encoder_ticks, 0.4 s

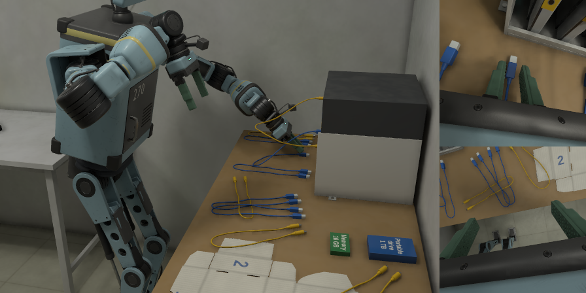R joints 107 67 -60 131 -86 104 -118, 372 -299 1215, 39 0 -92, 0 -100 0, 110. L joints 66 34 -74 88 20 -61 68, 617 199 883, 71 3 -71, 5 -100 0, 22. Torso joints 500. Base. Camera 750 -1577 1632, -22 89 -39, 97 24 -2
3265,2813,1361,3538,1065,3237,710,110,2798,2434,1204,3051,2273,1354,2818,22,500,0,0,2048

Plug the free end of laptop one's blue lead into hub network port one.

3266,2813,1361,3538,1065,3237,711,110,2786,2428,1200,3020,2267,1394,2806,22,500,0,0,2048
